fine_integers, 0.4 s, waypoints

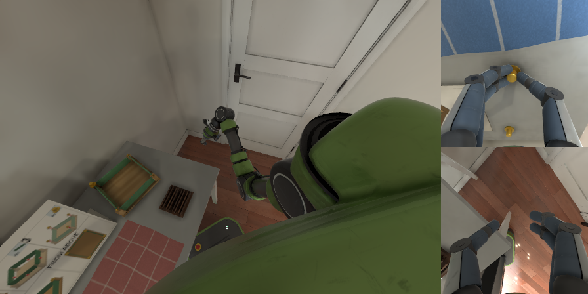R 570 -235 931, 23 -1 -97, 9 -100 3, 50, tips 0 -34 146, 12 33 147, -12 33 147. L 91 774 826, 2 -5 -100, -47 88 -6, 8, tips 0 12 145, 12 -12 147, -12 -15 146. Base. Camera 93 -33 1657, 47 -27 -84, -50 -87 0
57042,-23522,93133,31022,1393,3592,5028,0,-3429,14567,1151,3308,14653,-1152,3308,14653,9123,77429,82639,-7614,30351,-909,800,0,1161,14505,1151,-1207,14655,-1152,-1490,14594,0,0,0

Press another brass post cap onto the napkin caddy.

57035,-23537,93134,31036,1392,3592,5046,0,-3457,14570,1152,3312,14615,-1151,3312,14615,13288,71705,86574,-6185,30684,-967,0,0,339,14158,1152,-532,14374,-1152,-875,14368,0,2,-2
